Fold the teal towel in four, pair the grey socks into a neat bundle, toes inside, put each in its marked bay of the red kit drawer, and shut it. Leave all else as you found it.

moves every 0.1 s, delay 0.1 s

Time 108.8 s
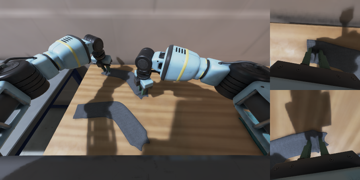C551 R512605333500600500541500409021e582547300 L451605380504598520598500481016e417546299 E500552

R499502503500500500490 L502502500500500500492
R499502503500500500492 L503502500500500500492
R499502502500500500494 L503502499500500500495
R499502502 L503502499
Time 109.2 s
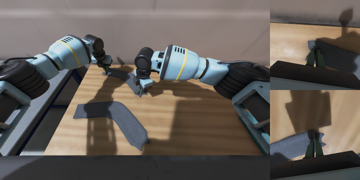C551 R512605334500600500540500408005e581547300 L452605380504598520598500481004e417546299 E500552

R499502503 L503502500
hold
R500501502500500500490 L502501500499500500500
R500498501 L501498499e501495501
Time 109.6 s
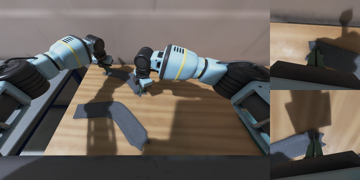C551 R511604335500600500540500409004e580547300 L453605379504598520598500481003e418546299 E500552

R499494500 L500493499
R498485498 L498485498499500500500
R497477496 L497477497498500500500
R497471495 L497471496498500501500
